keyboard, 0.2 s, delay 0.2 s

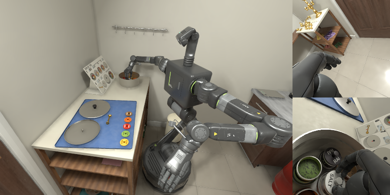R -166 686 1433, 0 100 0, -59 0 -81, 27, tips 15 25 125, 24 67 126, 6 67 125, -10 40 62, -22 40 55. L 127 579 310, 0 100 0, 72 0 70, 96, tips 15 12 123, 21 -106 124, 4 -106 125, -13 -107 122, -28 -104 102. Base. Camera 747, 3 55 84, 100 -5 0

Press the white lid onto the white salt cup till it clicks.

R> d1 w1 x3 ring 0 0 1
